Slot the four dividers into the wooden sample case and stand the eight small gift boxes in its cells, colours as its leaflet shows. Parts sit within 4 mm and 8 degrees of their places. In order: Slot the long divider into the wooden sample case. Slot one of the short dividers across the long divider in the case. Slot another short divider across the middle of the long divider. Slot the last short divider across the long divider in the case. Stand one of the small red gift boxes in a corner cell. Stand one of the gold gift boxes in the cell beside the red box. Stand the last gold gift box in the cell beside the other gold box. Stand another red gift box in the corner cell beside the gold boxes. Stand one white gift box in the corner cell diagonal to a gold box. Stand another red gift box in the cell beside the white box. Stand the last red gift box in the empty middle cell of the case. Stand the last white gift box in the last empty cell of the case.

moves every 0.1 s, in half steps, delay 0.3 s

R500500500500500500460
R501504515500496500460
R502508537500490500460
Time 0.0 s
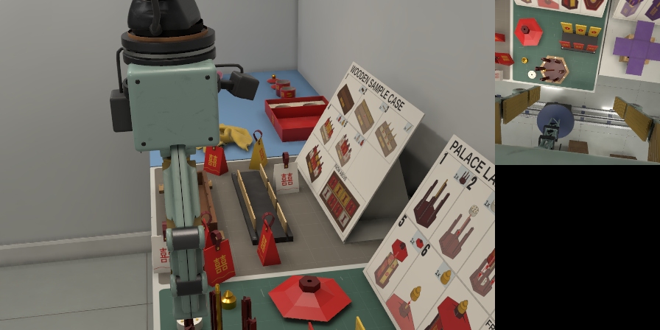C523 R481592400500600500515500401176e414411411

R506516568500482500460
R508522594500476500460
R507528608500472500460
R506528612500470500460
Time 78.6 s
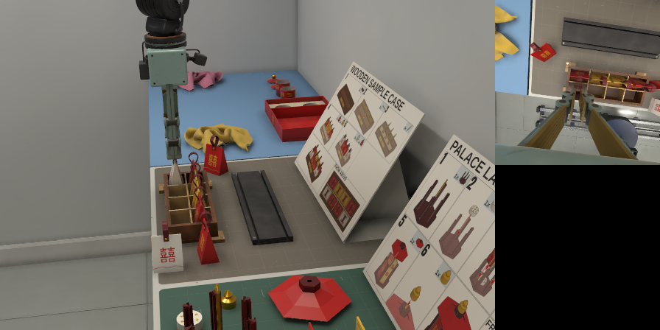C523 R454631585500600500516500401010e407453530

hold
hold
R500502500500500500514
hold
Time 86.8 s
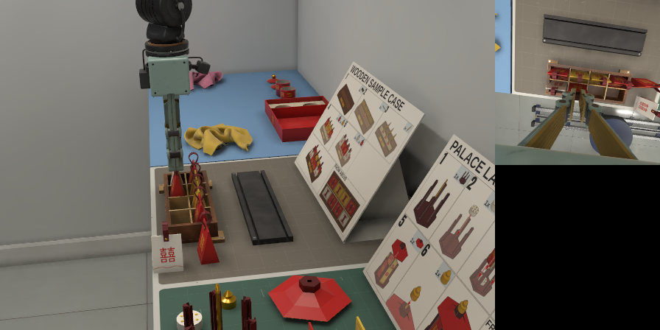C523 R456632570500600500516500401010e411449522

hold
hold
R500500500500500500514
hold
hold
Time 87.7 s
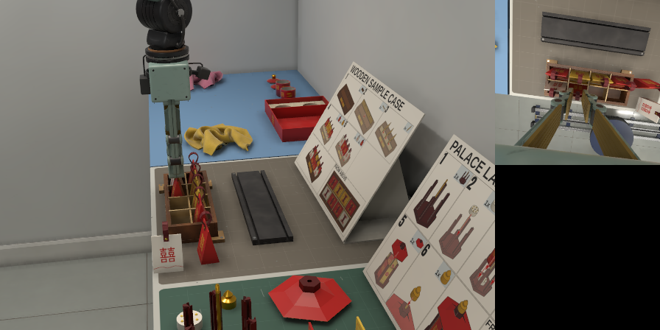C523 R456634570500600500516500401024e412450523

hold
R500480500
R501462498
R506452481
R515458461500498500500
R525470433
R534480412499496502500
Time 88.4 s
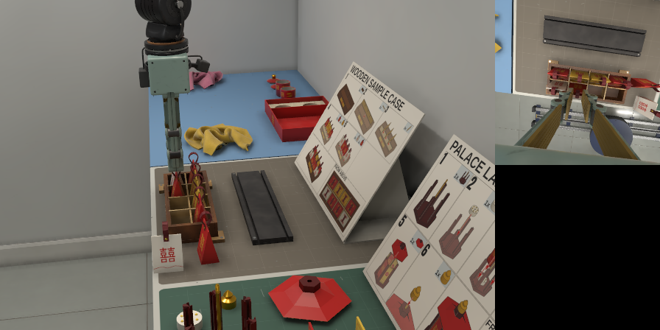C523 R457627568500600500516500401024e410445520

R539488399
R539490397498496499500
R539488399498496499500
R539490399
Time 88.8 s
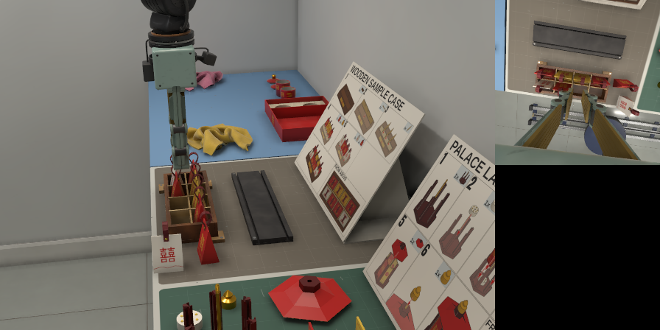C523 R463622551500600501518501402024e414439508

R539492399497496501500
R535494402
R533504416496496499500
R524518434
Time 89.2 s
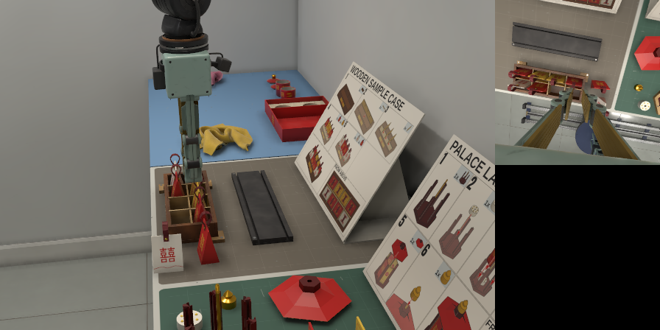C523 R471620530499600502521502402024e421435494

R514530465
R506532487
R502522501
hold
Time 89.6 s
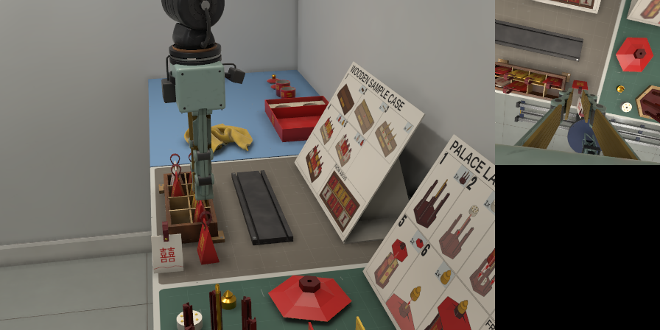C523 R476623516499600501522502403024e426436487

hold
R497512501
R497526501500502500500
R500536500
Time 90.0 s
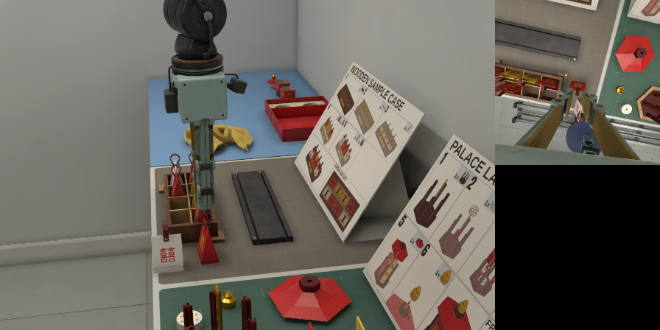C523 R476626516500600500522500403024e428437488

R500536500500502500500
R500530500
R500524500
R500510500
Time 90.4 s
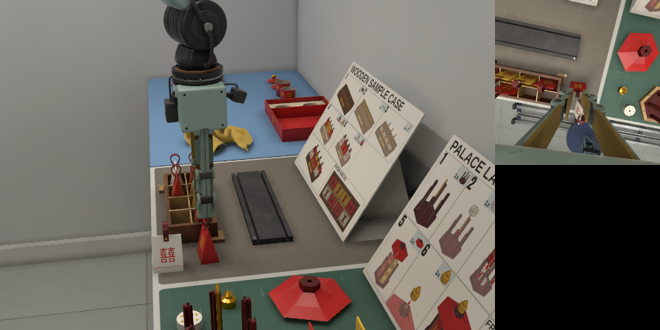C523 R476632516500600500521500402024e431442490

hold
hold
R500500500501500498485
hold
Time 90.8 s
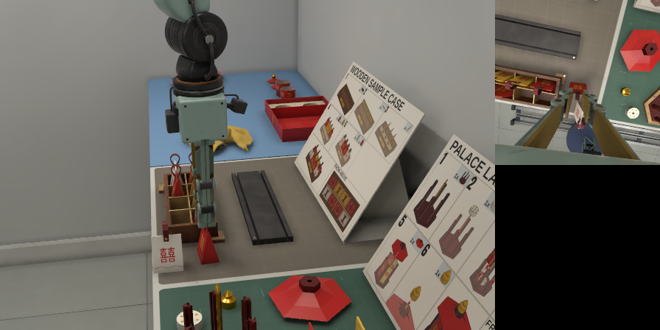C523 R476635516500600500521500402024e432444491

R500500500500500500500
hold
hold
hold
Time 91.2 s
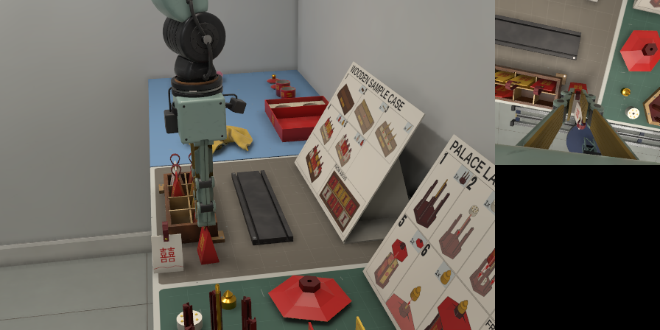C523 R476635516500600500521500402010e432444491

R500480500
R499456502
R496424507500502500500
R493406514
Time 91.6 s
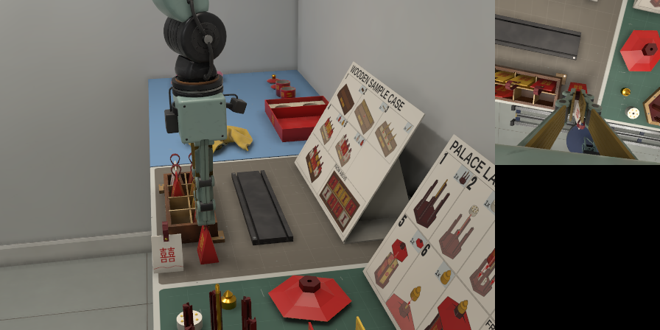C523 R476634516500600500521500402010e431443490

R489398526500502500500
R483402538499502502500
R475416555
R469428567499502502500
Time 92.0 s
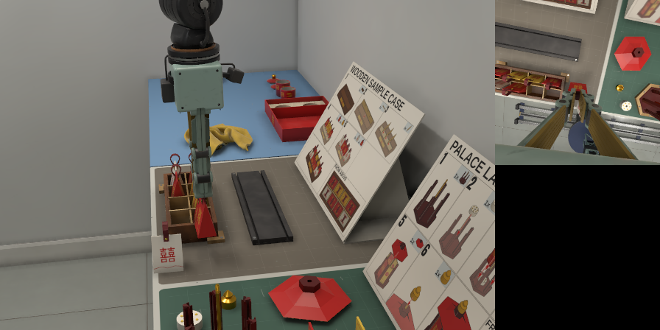C523 R475616519501600501520500402010e421431487

R460444579
R457460589499502502500
R458488591499502502500
R462516586
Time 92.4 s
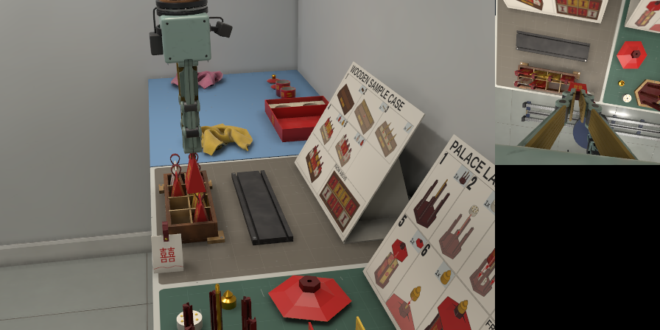C523 R469600532501600500518500402010e409422490

R468550569502502501500
R477576549
R486594529504502501500
R493594514504502501500
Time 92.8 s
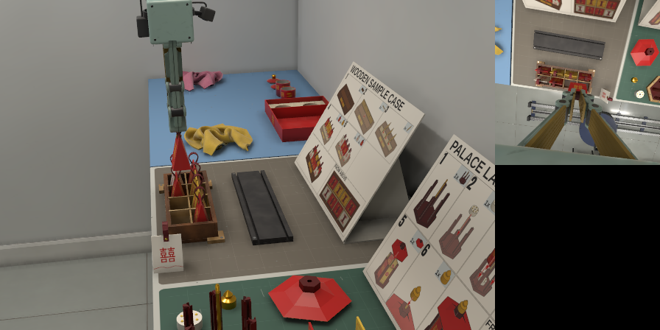C523 R461602550501600499517498401010e404426502

R496574505
R498550499
R501524498
hold
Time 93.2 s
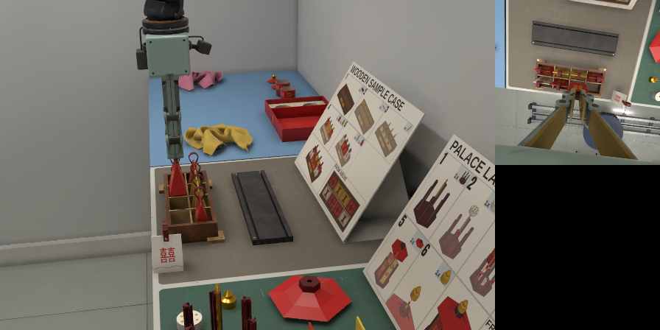C523 R458620554500600499516499401010e410437510

hold
hold
R500504500
R500506500
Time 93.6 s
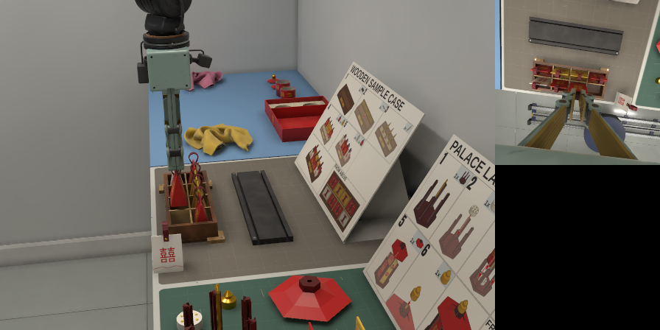C523 R458623554500600500516500401010e412439511

R500512500
R500518500500502500500
R500526500
R499532502
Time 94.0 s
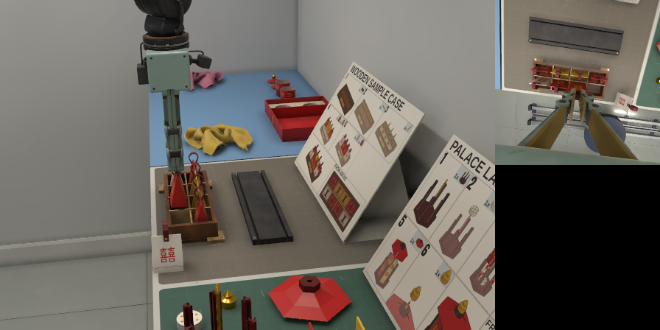C523 R459624554500600500516500401010e412440512

R500532500
R500526500
R500518500
R500514500
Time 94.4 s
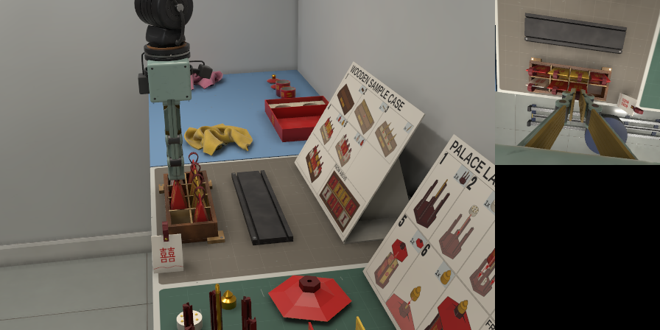C523 R459630554500600500515500401010e415444514

hold
R500502500
hold
hold
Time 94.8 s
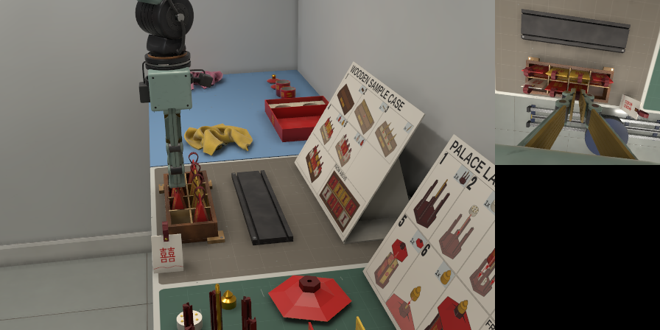C523 R459633554500600500515500401010e416446515

R500500500500500500514
hold
hold
hold
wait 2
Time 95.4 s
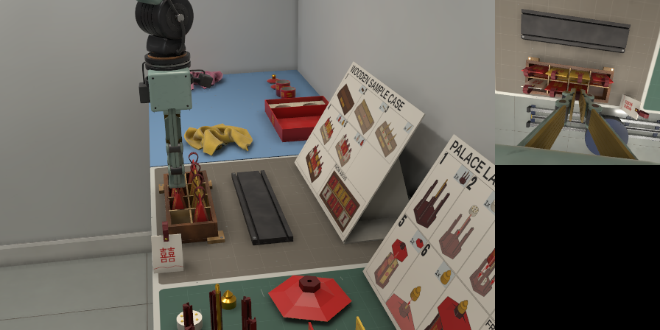C523 R459633554500600500515500401020e416446515

R500480500
R501462498500498500500
R499454489500486500500
R499464478500472500500
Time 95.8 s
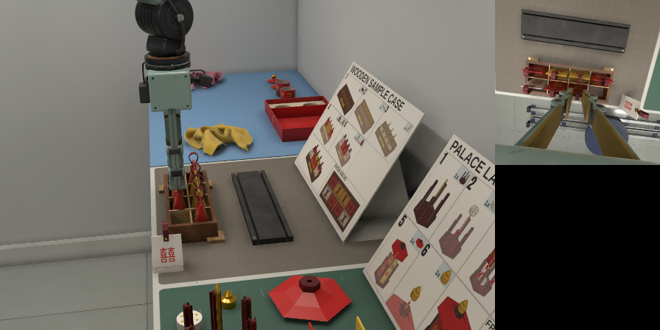C523 R459632554500600500515500401024e415445514

R500476468499464502500
R500484462499462502500
R502492458499462502500
R498492457500462500500
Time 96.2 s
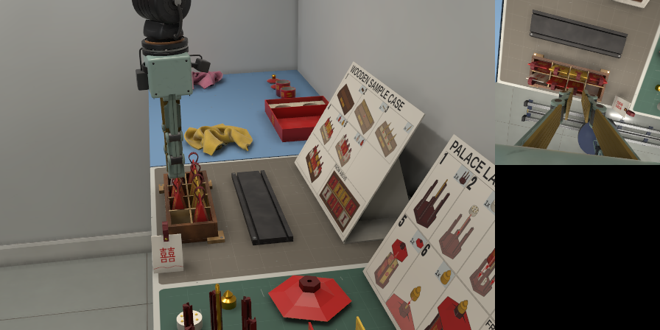C523 R458624550500600501532500405024e413438509

R500494458498462499500
R500494456498462499500
R500496456498462499500
R498496455497462501500
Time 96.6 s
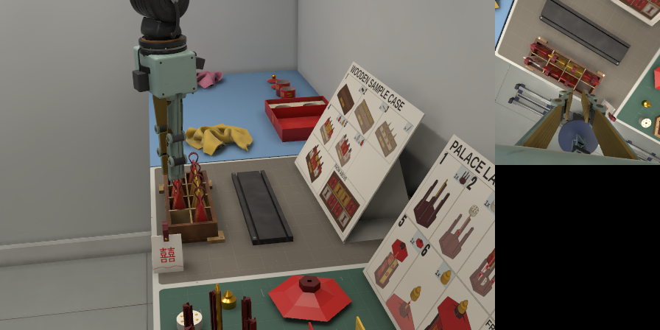C523 R458623541500600501557501418024e414435504

R500496458497462501500
R500496458497462501500
R500494458500462500500
R500494458500462500500
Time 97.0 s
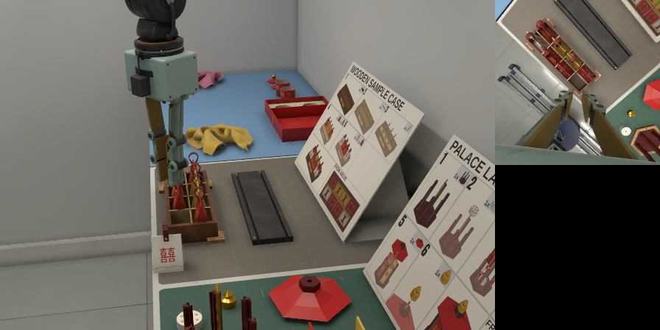C523 R458622532500600500578500437024e415432499

R500496456498464499500
R500496458498464499500
R500498458497462501500
R500496456497462501500
